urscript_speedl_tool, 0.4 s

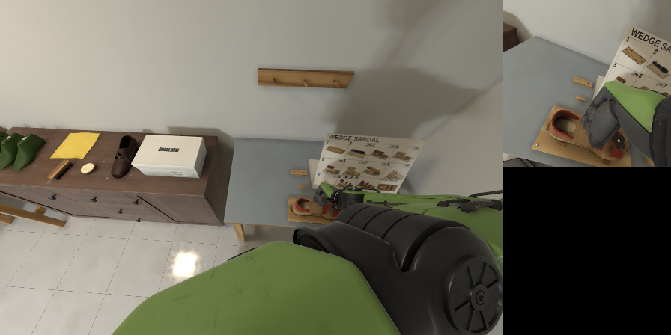R 272 682 261, -22 97 -10, 20 15 97, 0, tips 21 44 80, 18 46 124, 6 44 74, -10 41 66. Base. Head -22 58. Camera 815, 0 85 53, 100 0 0

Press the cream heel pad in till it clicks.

speedl(in_tool([-0.106, 0.009, -0.081, -0.22, -0.59, 0.40]), a=5)
rq_move(255)
set_thumb([0.000, 0.000, 0.000])
set_index([0.000, 0.000, 0.000])
set_middle([0.000, 0.000, 0.000])
set_ring([0.000, 0.000, 0.000])
set_base([0.000, 0.000, 0.000])
set_head([0.00, 0.00])
